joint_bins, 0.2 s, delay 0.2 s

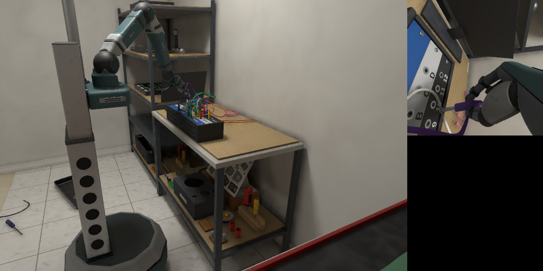R joints -30 41 119 -38 -45, 574 278 969, 59 -15 -79, 43 89 16, 0, tips 10 37 123, 22 56 125, 6 45 63. Torso joints 734. Base. Camera -73 -1338 1339, 40 85 -35, 91 -42 0

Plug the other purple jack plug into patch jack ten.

129 133 134 99 141 0 128 128 128 128 128 128 128 128 128 128 128 128 128
